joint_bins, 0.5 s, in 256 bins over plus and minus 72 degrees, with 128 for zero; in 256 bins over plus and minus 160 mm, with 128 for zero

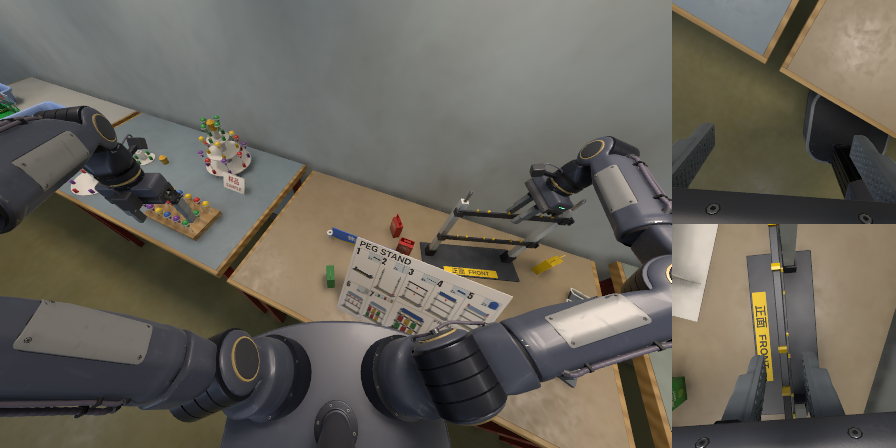R joints -111 -48 -110 59 -50 95 -100, 456 -532 302, 2 26 -96, 99 -10 0, 28. L joints 18 3 -2 93 -19 78 -17, 371 410 402, 0 0 -100, 0 -100 0, 110. Torso joints 566. Base. Head 0 54. Camera 45 -1 830, 58 0 -81, 0 -100 0

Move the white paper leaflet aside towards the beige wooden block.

124 131 129 117 128 138 125 66 128 128 128 128 128 128 128 255 128 128 128 128 128 128
